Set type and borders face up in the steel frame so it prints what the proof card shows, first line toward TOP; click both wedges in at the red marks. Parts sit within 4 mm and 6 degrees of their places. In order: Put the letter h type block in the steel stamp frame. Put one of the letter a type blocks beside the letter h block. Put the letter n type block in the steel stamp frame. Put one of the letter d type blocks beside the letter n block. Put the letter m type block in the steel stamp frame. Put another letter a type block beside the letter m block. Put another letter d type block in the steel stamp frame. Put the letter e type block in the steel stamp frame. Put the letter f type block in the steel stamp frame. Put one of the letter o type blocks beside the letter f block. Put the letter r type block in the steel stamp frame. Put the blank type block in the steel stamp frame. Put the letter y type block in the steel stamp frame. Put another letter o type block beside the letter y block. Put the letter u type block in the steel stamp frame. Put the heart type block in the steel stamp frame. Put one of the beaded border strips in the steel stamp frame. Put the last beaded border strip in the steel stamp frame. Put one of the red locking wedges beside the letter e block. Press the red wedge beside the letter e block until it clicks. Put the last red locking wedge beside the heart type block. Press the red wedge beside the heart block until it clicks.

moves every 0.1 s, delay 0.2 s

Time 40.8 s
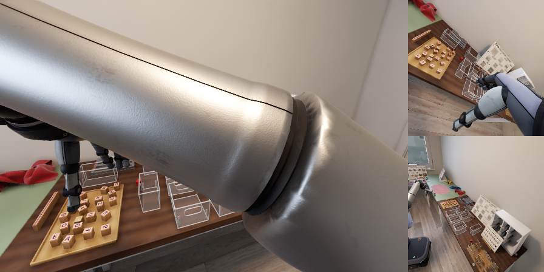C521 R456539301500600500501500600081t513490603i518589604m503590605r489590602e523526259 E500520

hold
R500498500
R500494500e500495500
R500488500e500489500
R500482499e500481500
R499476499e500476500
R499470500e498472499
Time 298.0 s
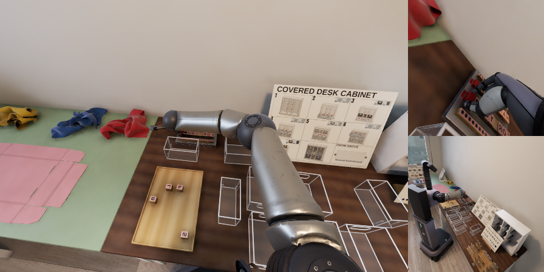C550 R471644377501600503514497599010t513524604i513555605m506538553r492536547e527575314 E480549

R500489499503500500500
R500488500506500499500t500498500i500501500m500499504r500499504
R500490503509500499500i500501500m500500505r500498505
R500492508511500498500m500500505r500498506
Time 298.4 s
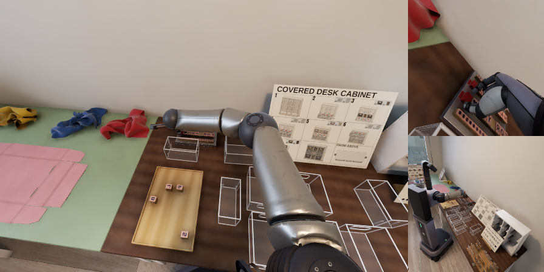C550 R471642377501600504514496599014t513521604i513558605m506538553r492536547e528574314 E480549

R500496510511500498500m499500505r500499505
R500499509510500499500m499500504r500500504
R500503506507500499500m500499504
R500506503m500500502
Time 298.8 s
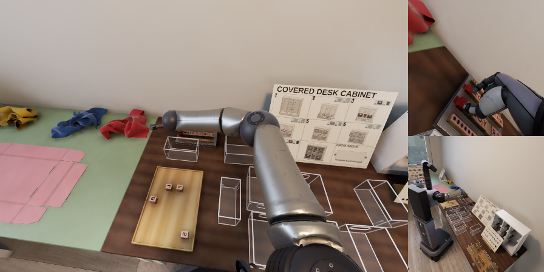C550 R471640380502599514514486598015t513520604i513559605m506537558r492534553e528573314 E480549

R500509500t499499500
R500509499m500500501
hold
R500506499
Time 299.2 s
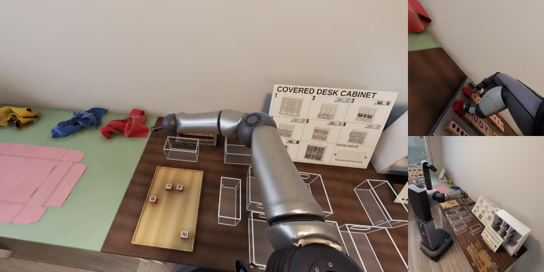C550 R471641382503598520514480597016t513520604i513559605m505537562r492534555e527574314 E480549

hold
hold
Rt500497501
hold
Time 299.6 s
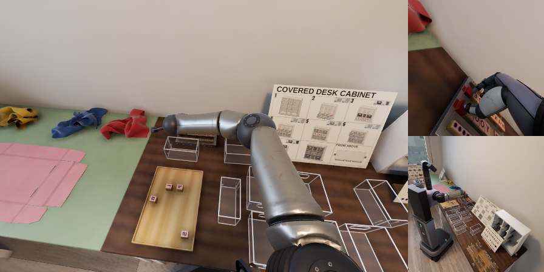C550 R471642382503598521514479597014t513521604i513559605m505536562r492534555e527575314 E480549

R500506500t499496502
R500507500t499495502
R500508500
Rt499494501
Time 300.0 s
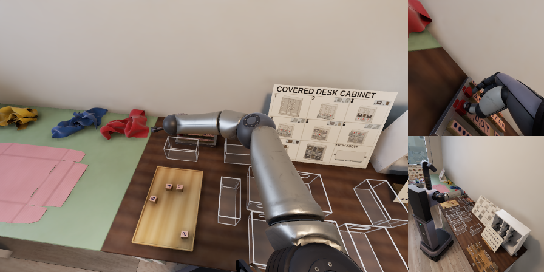C550 R471641382503598520514479597014t513521604i513559605m505536562r492534555e527575315 E480549

hold
Rt500493501
hold
Rt500493501
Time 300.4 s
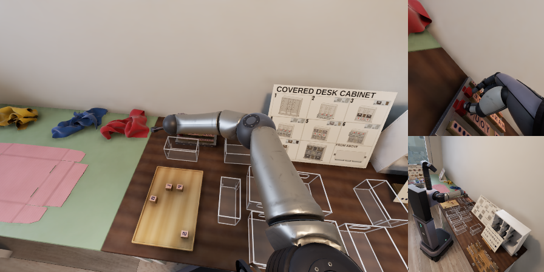C550 R471642382502598520514479597014t513521605i513559605m505536562r492534555e527575315 E480549

hold
Rt500489500i499504500
R501504499t500479499i499512500
R500499499t501471498i500516500
R500492498t500469498
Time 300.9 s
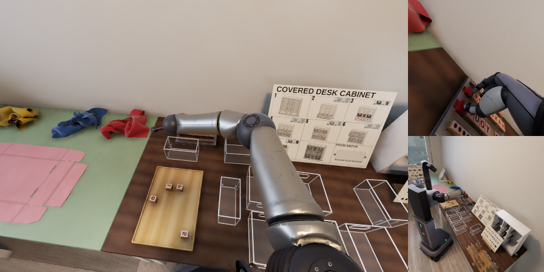C550 R471642382502598520514479597015t512521605i513560605m505536562r492534555e527575315 E480549

R499485497t500471497
R499475499t500492499i500502500
R499467498t500503500e507486500
R501455498499500500500t500511502e511480499
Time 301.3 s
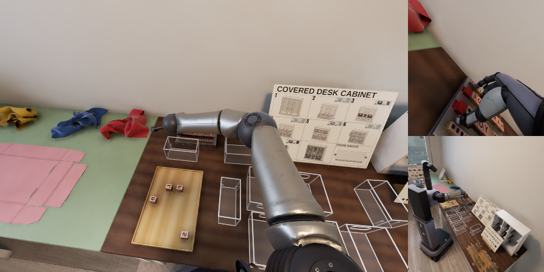C550 R471640382503598520514480597049t513494603i513575605m505537563r492534555e528573314 E480549

R504445497498499500500t500510501e515474498
R512438491496498500500t500507501e526470496
R524441482495496500500
R540455470495494500500
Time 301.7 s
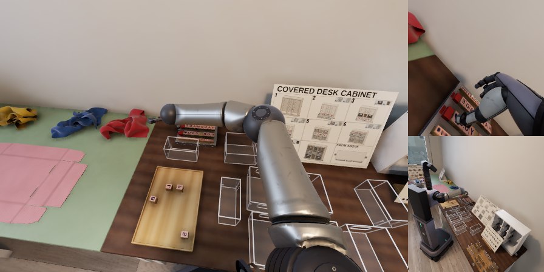C550 R471628381503598519514480597044t513499604i513575605m505537563r492534555e531567314 E480549

R555471461495492500500
R564486454494490500500
R569494450494489500500
R570498449493489500500
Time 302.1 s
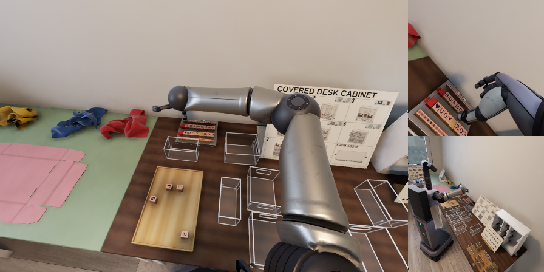C550 R482612374502599515508485599041t513503605i513575605m505537563r492534555e546558311 E480549

R570500448493489500500
R566500450494490500500
R560501454495490499500
R547500464497492499500
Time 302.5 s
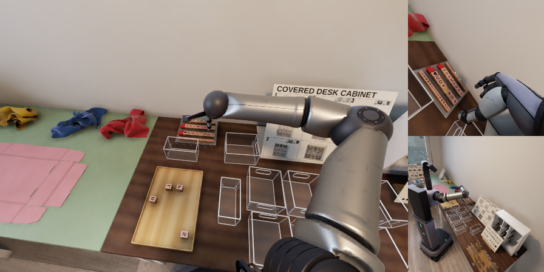C550 R503610359500600509496491600041t513503605i513575605m505537563r492534555e572559299 E480549

R533501474497494499500
R518500485
hold
hold
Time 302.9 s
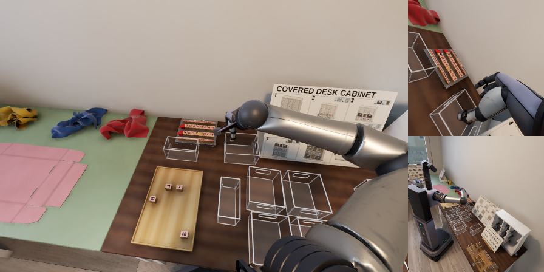C550 R520610346500600505487495599041t513503605i513575605m505537563r492534555e589567283 E480549

R500500499
hold
hold
hold
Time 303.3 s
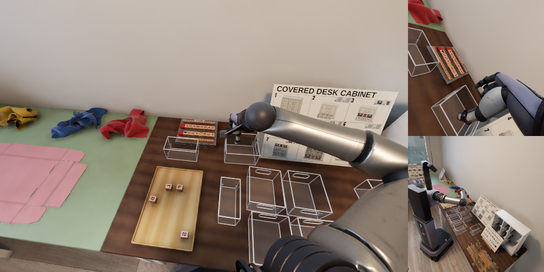C550 R522611344500600504486496599041t513503605i513575605m505537563r492534555e591569280 E480549

hold
R499500500
hold
hold
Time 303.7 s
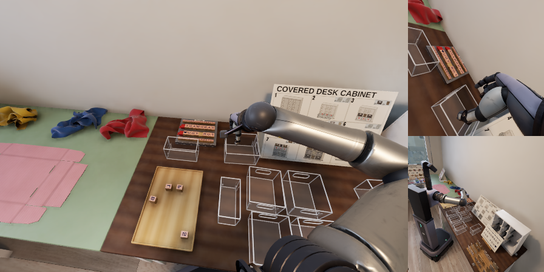C550 R522611344500600503486497599041t513503605i513575605m505537563r492534555e591569280 E480549

R499500500
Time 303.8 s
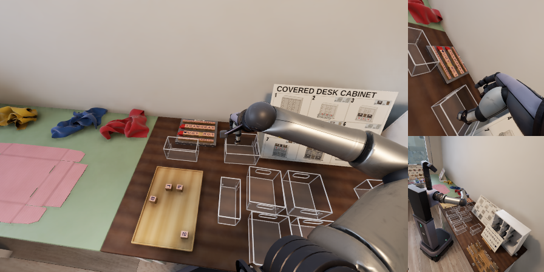C550 R522611344500600503486497599041t513503605i513575605m505537563r492534555e591569280 E480549

done
